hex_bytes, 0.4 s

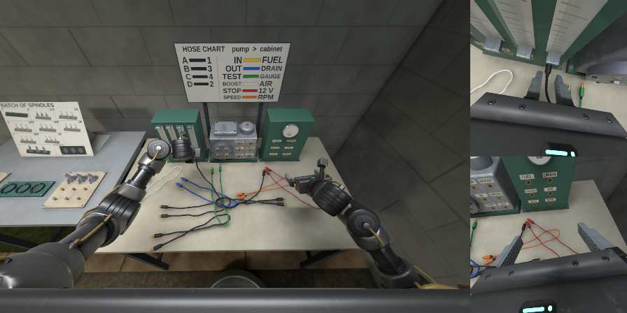R 275 529 375, 2 58 81, 99 -14 7, 110. L -210 609 549, 0 82 57, 100 0 1, 25. Base. Head 0 48. Camera 717, 0 74 67, 100 0 0

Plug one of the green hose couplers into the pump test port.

7F88097FB8008008000007FA7F96F07F8807802C50800800800800800
